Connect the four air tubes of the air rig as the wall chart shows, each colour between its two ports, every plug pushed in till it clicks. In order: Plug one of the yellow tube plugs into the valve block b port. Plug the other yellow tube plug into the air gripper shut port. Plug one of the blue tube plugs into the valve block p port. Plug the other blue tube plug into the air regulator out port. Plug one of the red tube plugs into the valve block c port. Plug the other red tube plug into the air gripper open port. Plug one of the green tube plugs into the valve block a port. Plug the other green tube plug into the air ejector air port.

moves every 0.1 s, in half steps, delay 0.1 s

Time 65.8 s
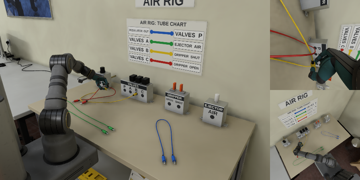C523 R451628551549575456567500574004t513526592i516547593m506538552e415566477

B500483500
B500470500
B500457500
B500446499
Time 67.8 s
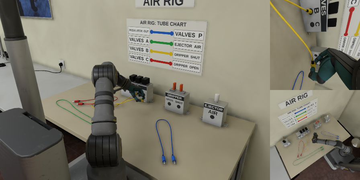C523 R506628507548575456568500574004t514526592i516547593m506538552e471566433

R538504485500472500500
R558506477500452500500
R566506471500438500500
R566506471500430500500
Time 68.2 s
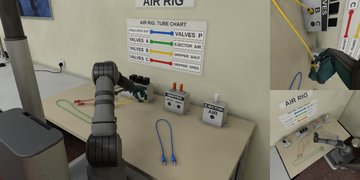C523 R510629506552575459561500579004t514526592i516547593m506538552e472561429

R564506470500426500500
R560508471501426503500
R557508472501426503500
R550508476501432503500
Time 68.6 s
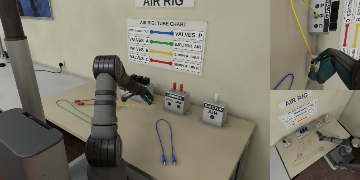C523 R522630503565575484524500597004t514526592i516547593m506538552e476553417

R543506478499440502500
R538506481499448502500
R534508479497454501500
R533510481497458501500
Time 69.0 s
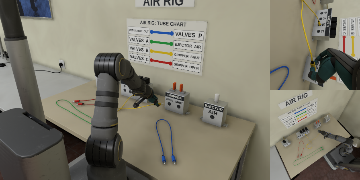C523 R529631500566575507490499599004t515526592i516547593m506538552e480549411

R531508483497460501500
R532504485498460499500
R538502485500454500500
R547498486502448501500
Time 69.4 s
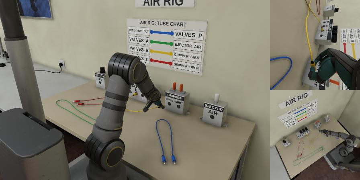C523 R533633498562576520468501595004t515526592i516547593m506538552e493550404

R559498487504442501500
R569504495506436500500
R572516506506436500500
R565532519504442499500t502525483
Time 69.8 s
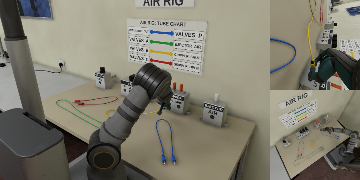C523 R540634496553576537442501582004t515526592i516547593m506538552e514558393

R552540529502456501500
R536540531e533552540
R526530525e513530538
R514518515e503512524
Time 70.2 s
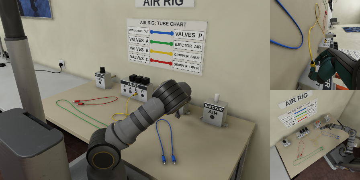C523 R549639500541576551423500563004t513526592i516547593m506538552e525570395

hold
hold
hold
hold
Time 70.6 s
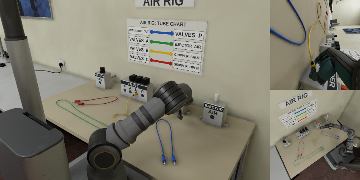C523 R550641502541576551422500562004t512527592i516547594m506538552e526572398

hold
R504498506495504503500
R506496513491510508500e479486533
R509496518489512509500e474484542
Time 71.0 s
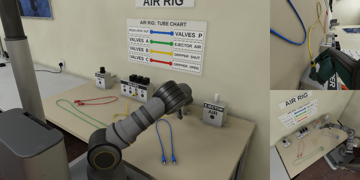C523 R551642502541576550422500563004t512527592i516547594m506538552e526572398

R509494518e476488541
R510496514495506503500
R511496512
R510498509
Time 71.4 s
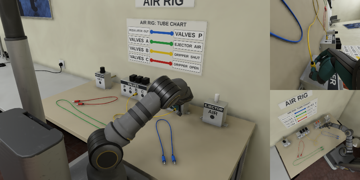C523 R552641505540580545425500567004t512527592i516547594m506538552e522570404

R509498511e494502519
R510500509e492502518
R510500509e492502518
R510500507e495504517
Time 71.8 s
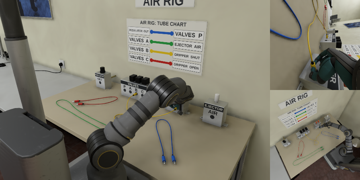C523 R553641507540580544426500567004t512527592i516547594m506538552e521570407

R511500510500500500500e496506518
R515500511e498508518
R517500514e498510520
R517500512e498510520
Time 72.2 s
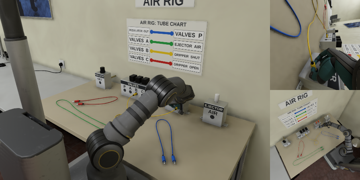C523 R554641508540580544425500567003t512527592i516547594m506538552e520571409

R520500515e498510520
R520500515e498510520
R520500515e498510520
R517502512e496508518
